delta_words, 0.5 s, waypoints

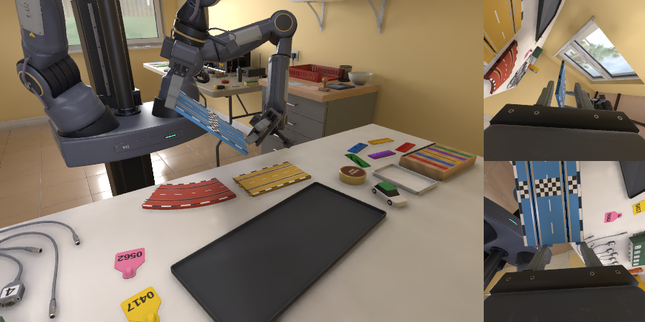R -154 148 630, -39 92 5, 12 11 -99, 62. L 30 281 746, -36 -13 -92, 56 -82 -11, 40. Camera 1202, -1 44 90, 100 1 0

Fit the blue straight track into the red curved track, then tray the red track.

R left 6 up 2 away 9 tipaway 2 cw 2 close 9 L left 2 down 2 near 2 tipnear 2 ccw 1 tipleft 2
